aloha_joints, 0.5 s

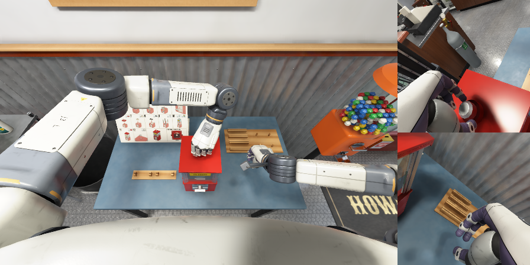R joints 47 63 -95 126 6 -62 90, 399 -230 222, 0 1 -100, 100 0 0, 15, tips 15 32 124, 23 62 126, 6 62 126, -10 40 66, -21 39 60. L joints 80 2 -103 78 109 -102 -135, 410 -8 325, 0 1 -100, 84 -54 0, 21, tips 15 -22 124, 15 -72 125, 6 -44 74, -10 -40 65, -21 -39 58. Torso joints 944. Base. Head 0 56. Camera 121 0 864, 56 0 -83, 0 -100 0
[1.401, 0.043, -1.792, 1.366, 1.898, -1.785, -2.361, 0.22, 0.015, -0.022, 0.124, 0.015, -0.072, 0.125, 0.006, -0.044, 0.074, -0.010, -0.040, 0.065, -0.021, -0.039, 0.058, 0.818, 1.107, -1.662, 2.200, 0.107, -1.087, 1.567, 0.16, 0.015, 0.032, 0.124, 0.023, 0.062, 0.126, 0.006, 0.062, 0.126, -0.010, 0.040, 0.066, -0.021, 0.039, 0.060, 0.944, 0.000, 0.000, 0.000, -0.002, 0.977]

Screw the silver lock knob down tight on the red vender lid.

[1.344, 0.328, -1.694, 1.535, 2.015, -1.320, -1.563, 0.22, 0.015, -0.022, 0.124, 0.015, -0.071, 0.125, 0.006, -0.044, 0.074, -0.010, -0.040, 0.066, -0.021, -0.039, 0.059, 0.817, 1.110, -1.662, 2.201, 0.106, -1.085, 1.567, 0.15, 0.015, 0.032, 0.124, 0.023, 0.062, 0.126, 0.006, 0.062, 0.125, -0.010, 0.040, 0.066, -0.021, 0.039, 0.060, 0.944, 0.000, 0.000, 0.000, -0.003, 0.977]
